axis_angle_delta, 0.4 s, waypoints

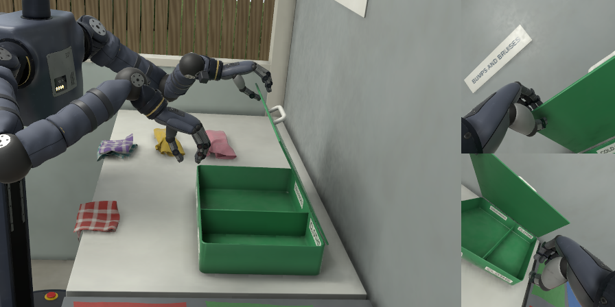R 538 -151 292, 16 6 -98, 93 33 17, 26, tips 15 26 124, 21 67 125, 4 67 125, -12 67 122, -28 69 109. L 623 253 353, 67 24 -70, -66 -24 -71, 23, tips 15 -27 124, 21 -65 125, 4 -66 125, -12 -67 122, -28 -68 109. Base. Camera 918 -1326 832, -21 89 -39, 96 26 8

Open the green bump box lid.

right position: 0.0 0.0 0.0; gripper: 2.5; thumb: 0.0 0.0 0.0; index: 0.0 0.0 0.0; middle: 0.0 -0.1 0.0; ring: 0.0 0.0 0.0; little: 0.0 0.0 0.0
left position: 3.9 1.4 1.7; rotation: -0.30 0.96 -0.02 3.5; gripper: 2.1; thumb: 0.0 -0.2 0.0; index: 0.0 0.0 -0.1; middle: 0.0 0.0 -0.1; ring: 0.0 0.0 0.0; little: 0.0 0.0 0.0
